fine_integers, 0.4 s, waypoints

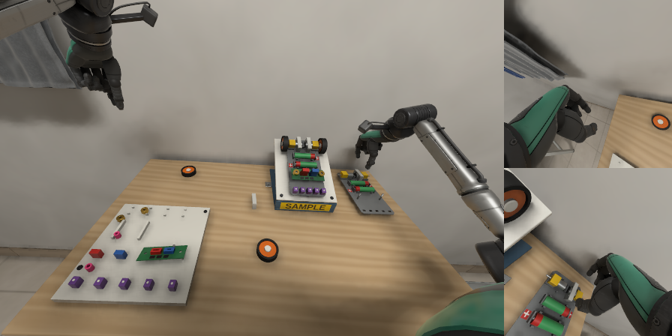R 525 -605 943, -4 -14 -99, 95 -33 0, 33, tips 15 13 124, 15 80 125, 6 43 74, -10 40 66, -22 39 59. L 700 116 1121, 0 0 -100, -88 -47 0, 12, tips 15 -28 124, 15 -66 125, 6 -44 74, -10 -40 66, -21 -39 59. Base. Head -20 26. Camera 167 -32 1264, 75 -31 -58, -34 -94 6
52511,-60484,94285,24827,17702,-1792,3347,1534,1302,12437,1505,7952,12532,634,4346,7378,-1021,4009,6563,-2164,3946,5947,70016,11631,112096,26879,-16221,7,1209,1467,-2781,12421,1479,-6618,12536,648,-4362,7374,-964,-4014,6570,-2141,-3947,5911,0,0,0,-3562,4530

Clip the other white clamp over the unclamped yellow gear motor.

56713,-57037,94352,24501,18060,-1775,3324,1528,1333,12435,1508,7957,12530,635,4347,7389,-1023,4013,6580,-2139,3952,5944,69935,11590,112184,26877,-16229,20,1235,1477,-2762,12424,1541,-6616,12533,634,-4378,7353,-966,-4027,6527,-2068,-3953,5927,-2354,-1508,-289,-3559,4529
